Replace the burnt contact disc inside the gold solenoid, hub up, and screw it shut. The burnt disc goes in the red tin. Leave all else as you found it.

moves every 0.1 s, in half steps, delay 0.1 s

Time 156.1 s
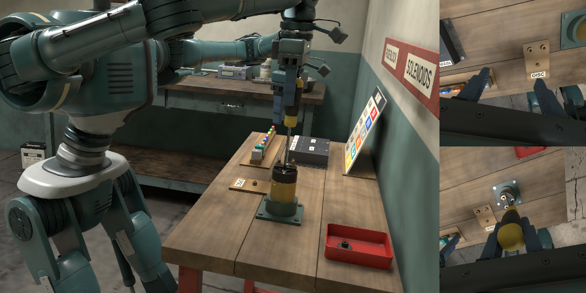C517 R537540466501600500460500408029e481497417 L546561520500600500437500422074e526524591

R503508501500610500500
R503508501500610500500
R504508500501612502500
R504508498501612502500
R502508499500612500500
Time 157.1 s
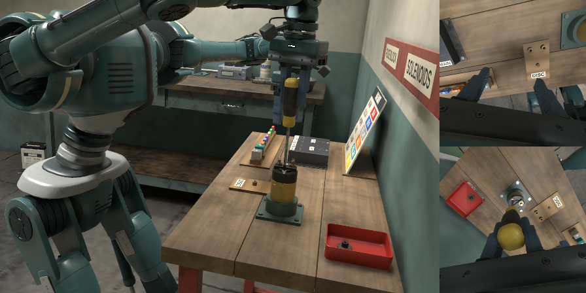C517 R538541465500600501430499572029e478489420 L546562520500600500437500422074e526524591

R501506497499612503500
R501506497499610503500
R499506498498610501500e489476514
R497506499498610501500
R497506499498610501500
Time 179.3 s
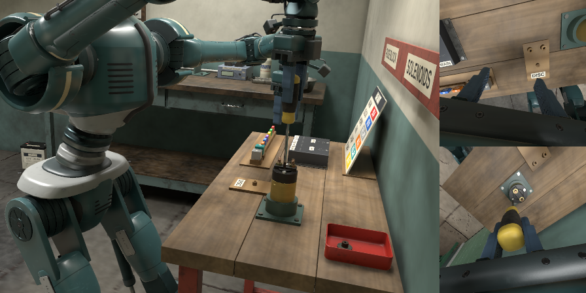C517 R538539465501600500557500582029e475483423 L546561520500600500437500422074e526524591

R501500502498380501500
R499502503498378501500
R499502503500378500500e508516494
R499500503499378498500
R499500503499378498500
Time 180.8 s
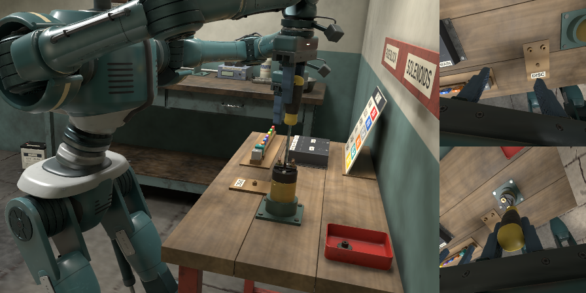C517 R537539465500600500451501413029e481497417 L546562520500600500437500422074e526524591

R500500500500450500500
R500500500500472500500
R500500500500490500500
hold
hold
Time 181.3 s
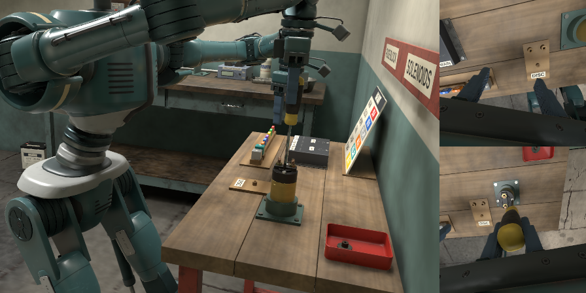C517 R537539465500600500488500401029e481499417 L546562520500600500437500422074e526524591

R500502500500500500500
R499506503
R499512503
R500514500500508500500
R500510500500544500500
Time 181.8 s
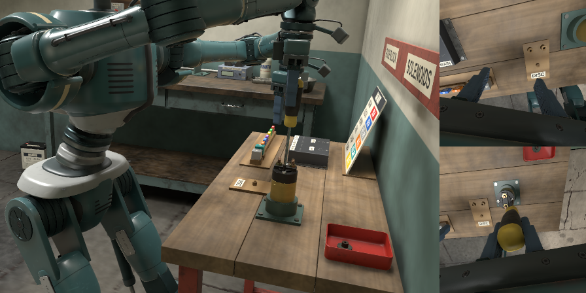C517 R537541466500600500488500401029e481499417 L546561520500600500437500422074e526524591

R501506502500582500500
R503506501501604502500e496486505
R503506501501610502500
R503506501500610500500
R503506501500610500500
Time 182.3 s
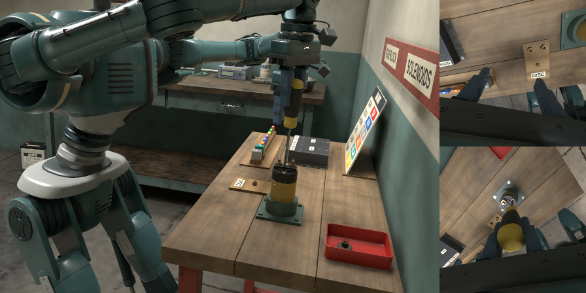C517 R538541466500600500422500438029e481497417 L546562520500600500437500422074e526524591

R504506498501612502500
R504506498501610502500
R502506499500612500500
R502506499500610500500e494482505
R501506497501610502500
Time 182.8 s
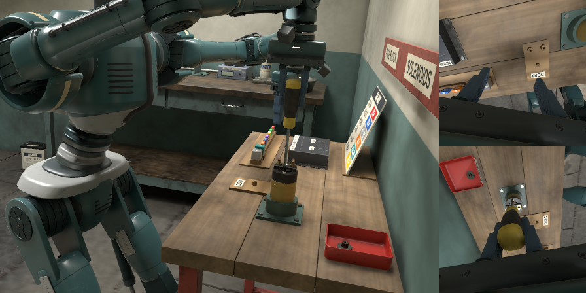C517 R538541466501600500405501530029e480494418 L546561520500600500437500422074e526524591

R503506496501612502500
R501506497501612502500
R501504497501610502500
R501504497501610502500
R499504498499612503500e492478511
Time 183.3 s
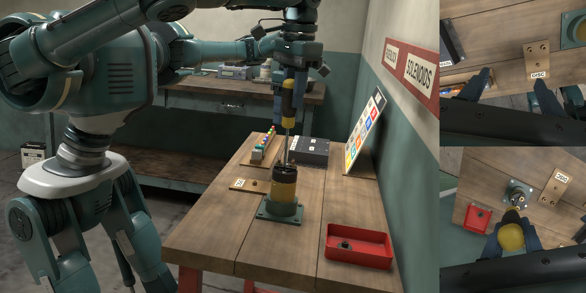C517 R538541465501600501472499596029e478490419 L546561520500600500437500422074e526524591

R499504498498612501500
R497504499500612500500
R499504498501610502500
R499504498501606502500
R500500500500474500500
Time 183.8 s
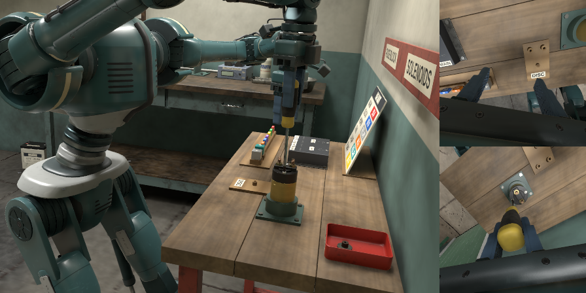C517 R538541465501600500564499577029e476484422 L546561520500600500437500422074e526524591

hold
hold
hold
hold
R501496502498500501500
R501492502
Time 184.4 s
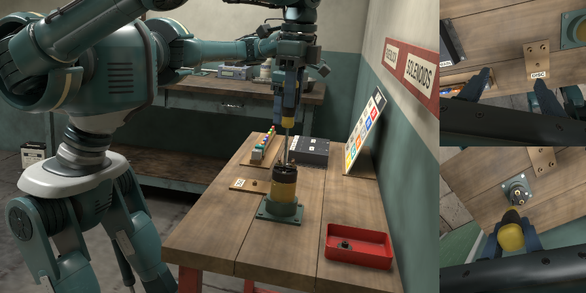C517 R538541465501600500546499589029e476485421 L546561520500600500437500422074e526524591

R501482502
R501470502500494500500
R500472504500468500500
R504476507498436501500
R503486510498412501500
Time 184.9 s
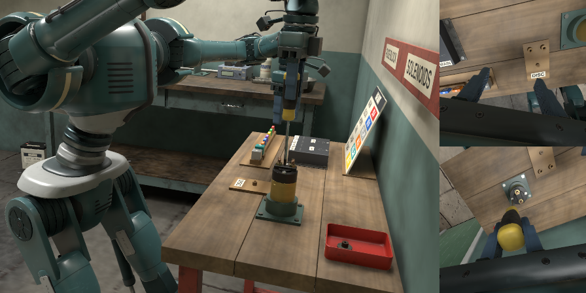C517 R538537465500600500538500592029e476484423 L546561520500600500437500422074e526524591

R505494513500398500500
R503500514500392500500
R503502514499388498500e510512506
R503502514499390498500e507510505
R502500513500390500500e508512507
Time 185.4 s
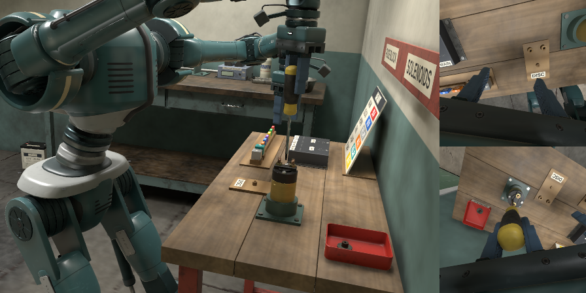C517 R539535469500600499451501587029e479488424 L546562520500600500437500422074e526524591

R502500513500388500500
R502500513500390500500
R502500513498388501500
R501500511497388499500
R500500513500388500500
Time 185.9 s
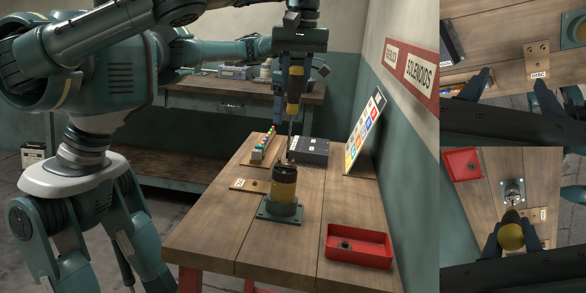C517 R540535472500600500400500507029e481492426 L546562520500600500437500422074e526524591

R499500512500390500500
R501500511500390500500
R501500511500390500500
R502500508500402500500
R502500508499414498500
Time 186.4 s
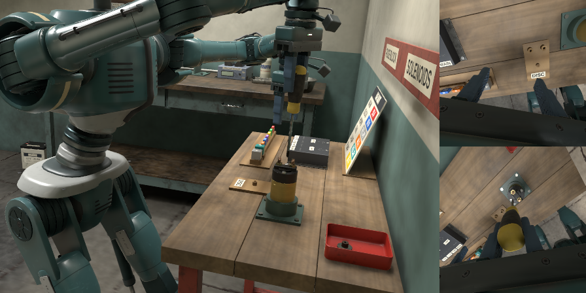C517 R540535475500600500439500421029e483495428 L546561520500600500437500422074e526524591

R501500506499434498500
R500500504498452501500
R501500502498476501500
R500500500500492500500
hold
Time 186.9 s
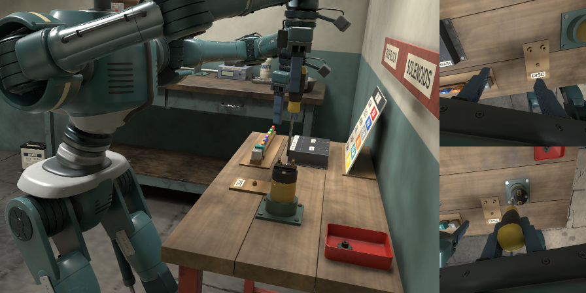C517 R540535476500600499488499401029e484497430 L546562520500600500437500422074e526524591

hold
R500504500
R500510500
R500514500
R500514500
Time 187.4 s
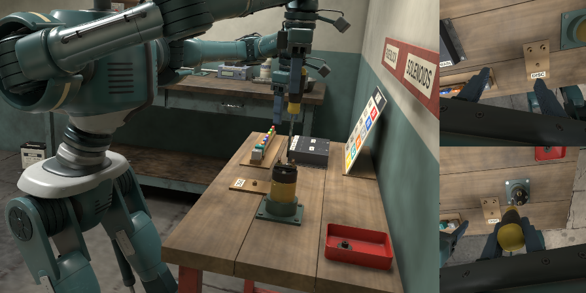C517 R540536476500600500488500401029e484497429 L546562520500600500437500422074e526524591

R500514500
R500512500
R500510500
R498508501
R498506501
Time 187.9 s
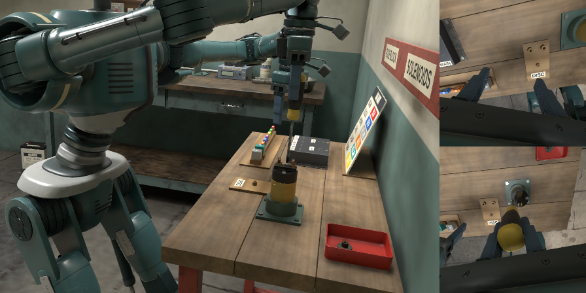C517 R540539476500600500488500401029e484499428 L546562520500600500437500422074e526524591

R500506500
hold
hold
R503504501501544502500
R503504501501586502500e498490505
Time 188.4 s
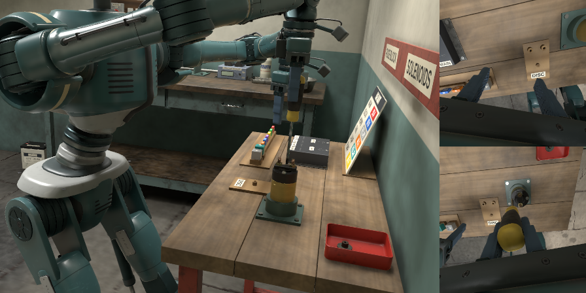C517 R540540476500600500486500401029e484499427 L546561520500600500437500422074e526524591

R501506502500608500500
R501506502500608500500
R503504501500612500500
R504504500501612502500
R504504500500612500500
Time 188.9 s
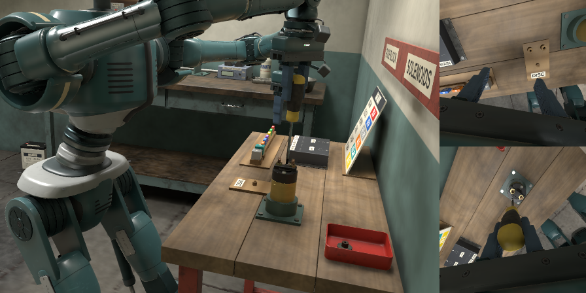C517 R541540477500600500411500454029e484497428 L546562520500600500437500422074e526524591

R502504499500610500500
R504504498500610500500
R504504498500610500500e495482507
R504504498498610501500
R503504496498612501500
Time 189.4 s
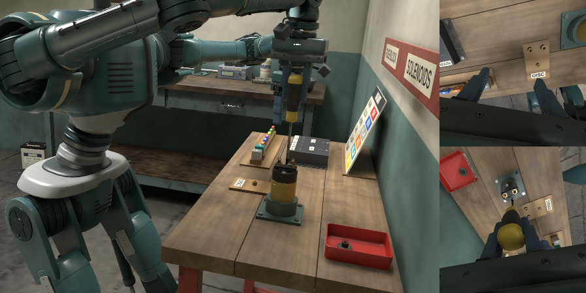C517 R541540476500600501412500548029e483494429 L546562520500600500437500422074e526524591

R503504496500610500500
R500504496500610500500
R501504497498612501500
R501504497498610501500
R500504496498610501500
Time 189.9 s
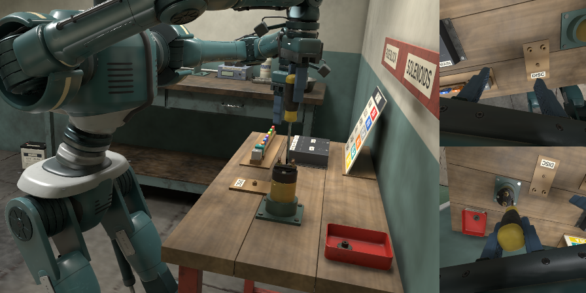C517 R541540476500600500492500600029e481490430 L546561520500600500437500422074e526524591

R498504496500610500500
R498504496500612500500
R499504498499610503500e490480512
R499504498499612503500
R497504499498612501500
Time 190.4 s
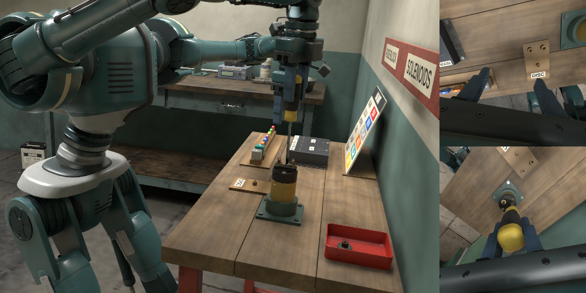C517 R541541475500600501578500563029e479486431 L546561520500600500437500422074e526524591

R497504499500610500500
R497504499500602500500
R500504500500566500500
R500504500498528501500
hold
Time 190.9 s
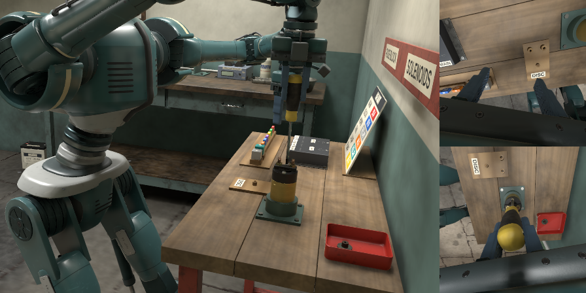C517 R540541475501600500599499490029e477482434 L546561520500600500437500422074e526523591

hold
R502498499
R502492499
R500488500
R498490501500494500500
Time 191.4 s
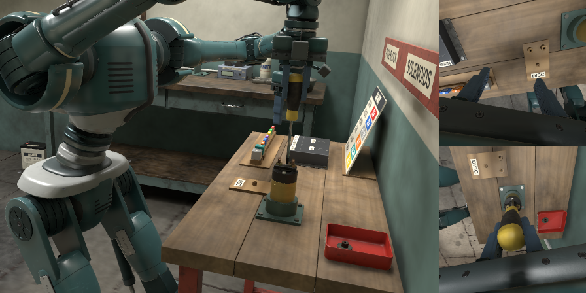C517 R541540475500600499599500488029e477482434 L546562520500600500437500422074e526523591

R500494500500464500500
R502496499500432500500
R502496499500402500500
R503498501499388498500
R503500501499382498500
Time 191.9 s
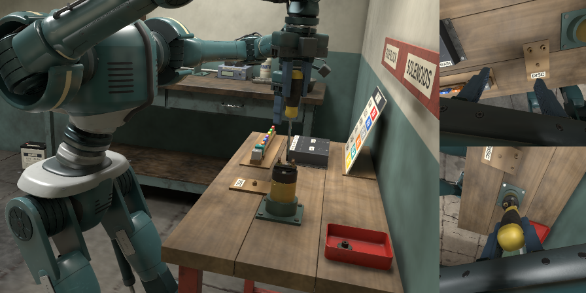C517 R541538475500600500591500541029e478484433 L546561520500600500437500422074e526523591

R503500501499378498500
R503500501498378501500
R503500501498378501500
R501502502500380500500e505512497
R499502503499380498500
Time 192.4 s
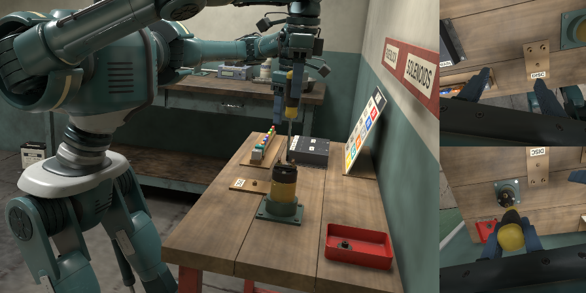C517 R541538476500600500506500600029e481489431 L546562520500600500437500422074e526523591

R499500503499380498500
R499500503500378500500
R499500503500378500500
R499500503500378500500
R496500502497378499500
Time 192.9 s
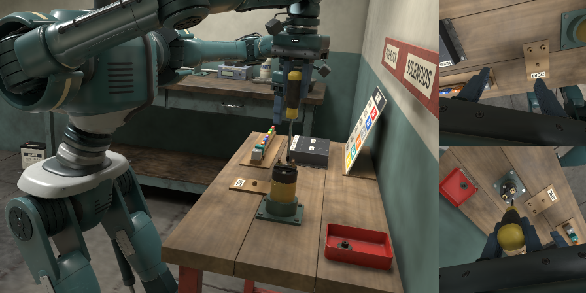C517 R541538476500600500415500552029e482492430 L546562520500600500437500422074e526524591

R496500502497378499500
R498500501500378500500
R497502499500378500500
R497500499500378500500
R497500499498380501500
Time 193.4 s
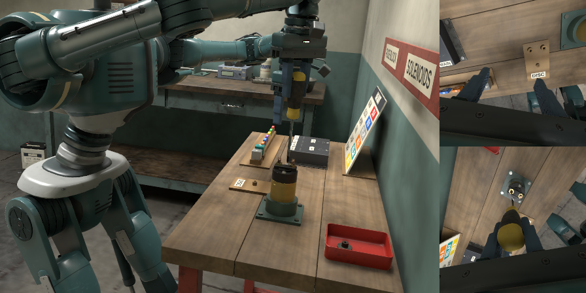C517 R541539476501600500414500449029e484496429 L546562520500600500437500422074e526524591

R498500501498390501500
R498500501500406500500
R499500498500428500500
R499500498500448500500
R500500500500472500500
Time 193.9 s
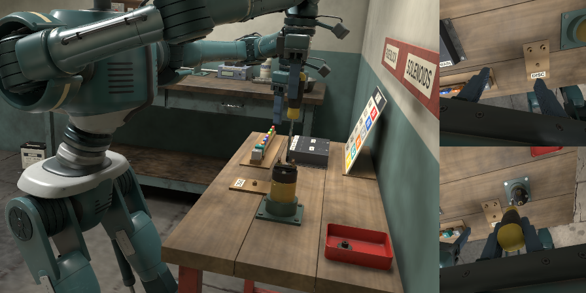C517 R540539476500600500480500402029e484499428 L546561520500600500437500422074e526524591

hold
hold
R500502500
R500506500
R501510497e497498495
R501514497500506500500
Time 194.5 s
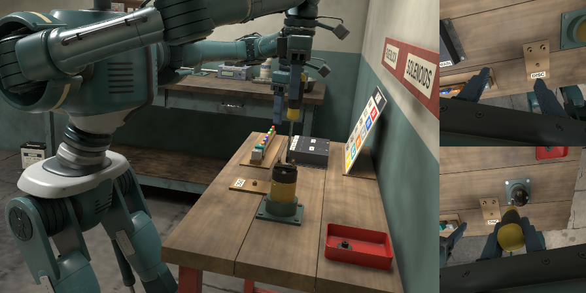C517 R540539476500600500488500401029e485499428 L546562520500600500437500422074e526524591

R500510500500542500500
R501508502500584500500
R503508501500606500500
R504508503500612500500
R503508501498610501500
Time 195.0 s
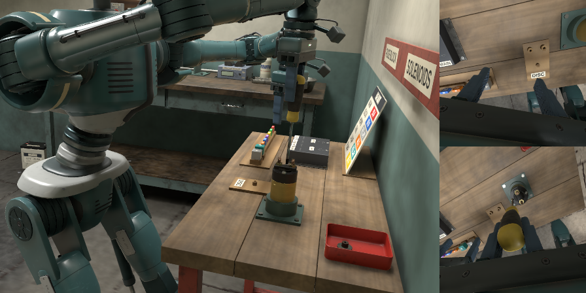C517 R540540476500600500443500418029e484498428 L546561520500600500437500422074e526524591

R504508500498612501500
R504508500500610500500
R504508498500610500500
R504508498500612500500
R504506498500612500500e494482505
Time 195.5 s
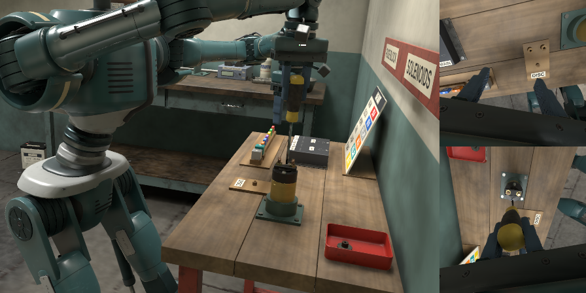C517 R541540477500600500400500500029e484496429 L546561520500600500437500422074e526524591

R504506498498612501500
R504506498498612501500
R503506496498612501500
R501506497500610500500
R501506497500612500500
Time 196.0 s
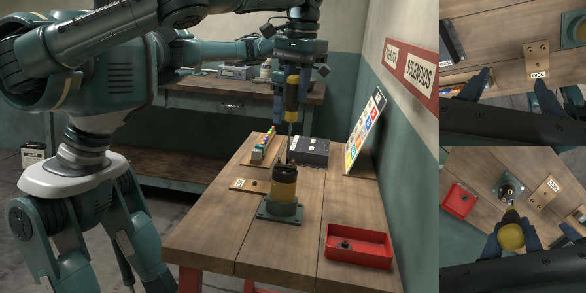C517 R541540476500600500445500584029e482492430 L546561520500600500437500422074e526524591

R501506497498610501500
R501506497498610501500
R499506498500610500500
R498506496500612500500
R499506498500610500500
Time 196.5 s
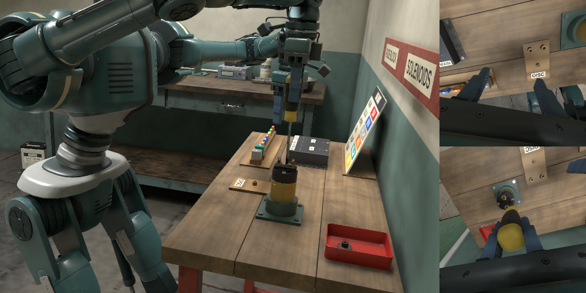C517 R541541476500600500539500592029e481489431 L546561520500600500437500422074e526524591

R499506498499610503500e490480512
R500506500501610502500
R498504501500610500500
R496504502500602500500
R498504501500568500500
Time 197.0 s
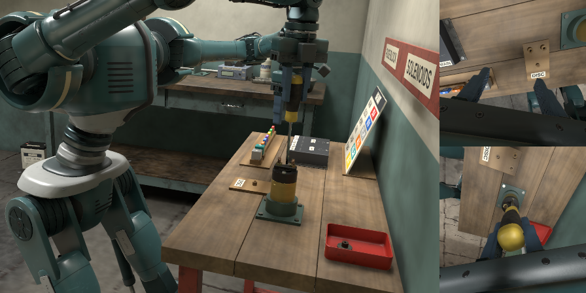C517 R541541475500600500598500518029e478484433 L546561520500600500437500422074e526523591

hold
hold
hold
R501498502
R501494502
R500490500
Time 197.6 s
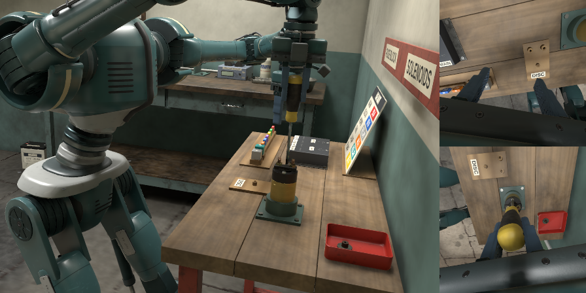C517 R540541475500600500599500488029e477482434 L546561520500600500437500422074e526523591

R500488500500494500500
R500492500500466500500
R502496499500432500500
R502498499499402498500
R503500501499388498500
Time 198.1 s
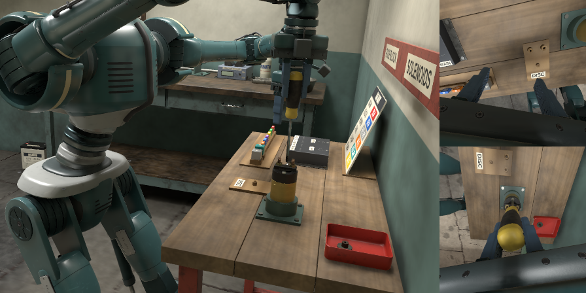C517 R541539475500600500599500513029e478483433 L546561520500600500437500422074e526523591

R503500501497380499500
R503500501498378501500
R503500501500378500500
R501502502500378500500
R501500502499380498500
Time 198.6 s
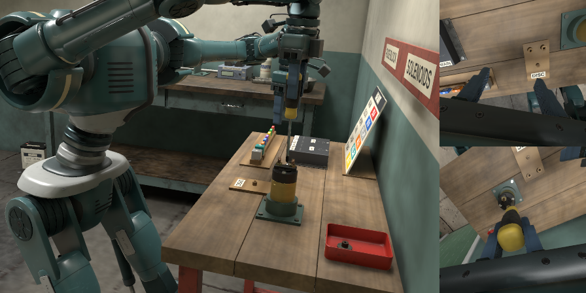C517 R541539476500600500538500593029e481488431 L546561520500600500437500422074e526523591

R499500503499378498500
R499500503499376498500e505510497
R499502503498378501500
R499500503498380501500
R499500503500380500500
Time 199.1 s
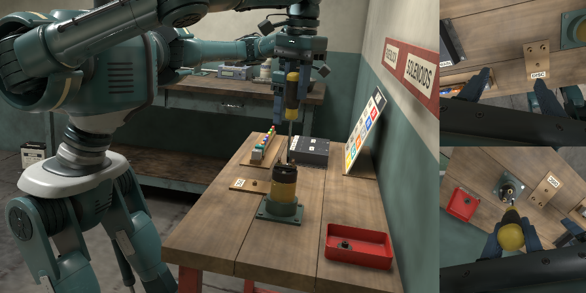C517 R541539476500600500435500576029e482492430 L546562520500600500437500422074e526524591

R498500501500378500500
R497500499499378498500
R496500500499378498500
R496500500500378500500
R497500499498380501500
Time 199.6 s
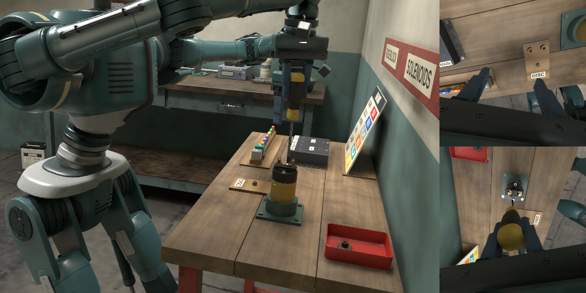C517 R541539476501600500402501478029e483496429 L546561520500600500437500422074e526524591

R498502501498380501500
R497500499500390500500
R497500499500406500500
R499500498499428498500
R500500500500450500500
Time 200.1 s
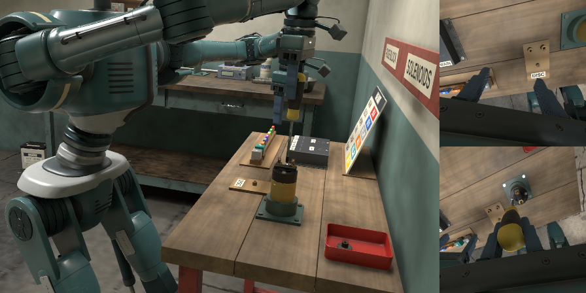C517 R540539476500600500465500406029e484499428 L546561520500600500437500422074e526524591

R500500500500472500500
hold
hold
hold
R499500498
R501504497
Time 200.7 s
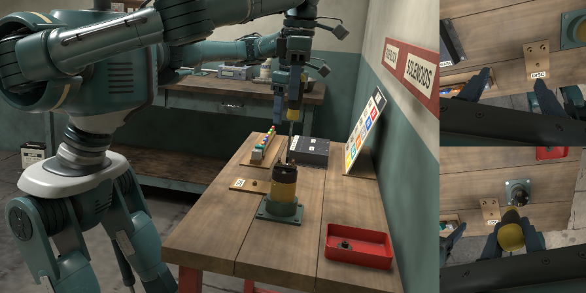C517 R540539476500600500489500401029e485499428 L546562520500600500437500422074e526524591

R502510499
R500514500500508500500
R500510500500544500500e497494499
R501508502500582500500
R503508501501604502500
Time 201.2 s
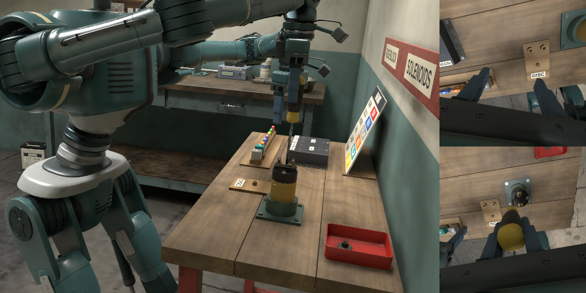C517 R540541476501600500476500403029e484499427 L546561520500600500437500422074e526524591

R503508501499610503500
R504508500501612502500
R503506501498610501500
R504506500498610501500
R504506498498610501500
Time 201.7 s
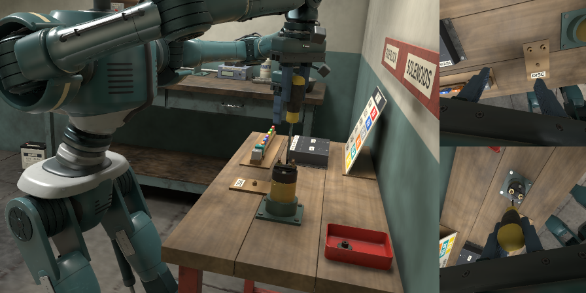C517 R541541476500600501407500463029e484497428 L546561520500600500437500422074e526524591

R504506498500612500500
R503506496500612500500
R503506496498610501500e496486505
R503506496498610501500
R501506497498612501500
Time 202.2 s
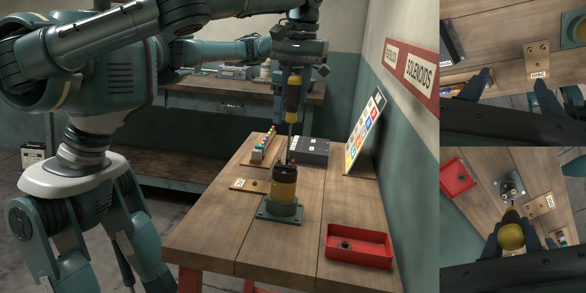C517 R541541476500600501417499556029e483494429 L546561520500600500437500422074e526524591

R501506497498610501500
R501506497498610501500
R501506497498610501500
R500506496498610501500e492482506
R498506496498610501500
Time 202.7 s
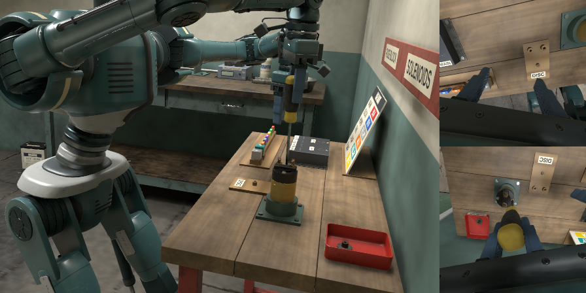C517 R541541476500600501501499600029e482491430 L546561520500600500437500422074e526524591

R498504496498612501500
R499504498498612501500
R499504498498612501500
R497504499498612501500
R497504499500610500500e489478513
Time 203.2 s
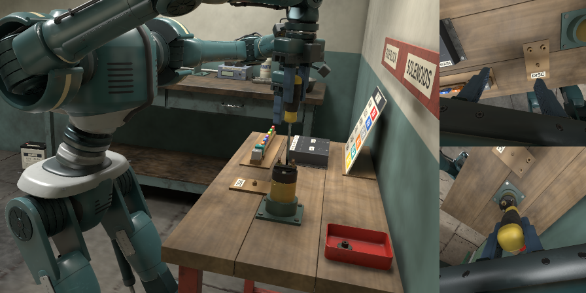C517 R541541475500600500584500554029e480487431 L546561520500600500437500422074e526524591

R497504499500604500500
R500504500500566500500
R500504500498526501500
hold
hold
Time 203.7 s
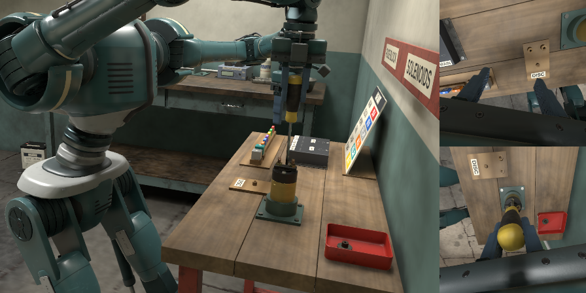C517 R540541475500600500599500489029e478483433 L546561520500600500437500422074e526524591

R500498500
R500492500
R500488500
R500488500500496500500
R500492500500466500500
R502496499500432500500
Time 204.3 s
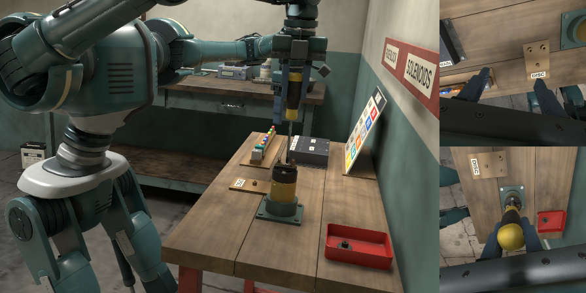C517 R540539475500600500599500490029e477483434 L546561520500600500437500422074e526524591

R502498499500402500500
R503500501500388500500
R503500501499380498500
R503500501499378498500
R502500499499378498500
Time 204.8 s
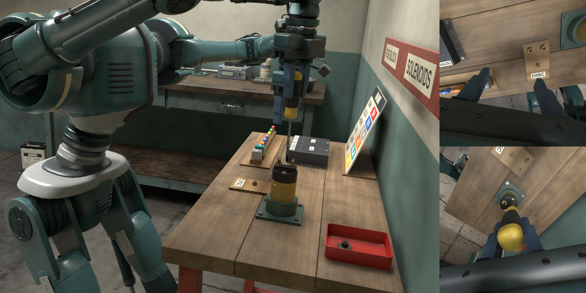C517 R541539475500600500574500567029e480487432 L546561520500600500437500422074e526524591

R503500501499380498500
R501500502497378499500
R500500504498380501500e504512500
R500500504498376501500
R499500503500378500500
